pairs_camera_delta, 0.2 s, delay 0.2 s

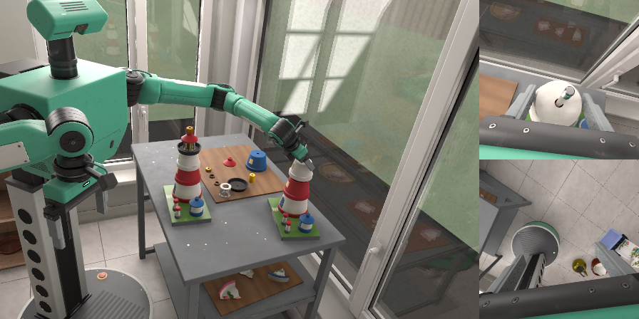R -320 131 749, -11 86 50, -36 43 -83, 110. L 254 11 1441, 50 53 68, 48 48 -73, 72. Base. Camera 945, 11 -86 -50

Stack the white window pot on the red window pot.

R: position x=+0 y=+0 z=+0 | L: position x=-4 y=+22 z=+13 grip=-6 | base forward=+0 left=+0 turn_left=+0.0
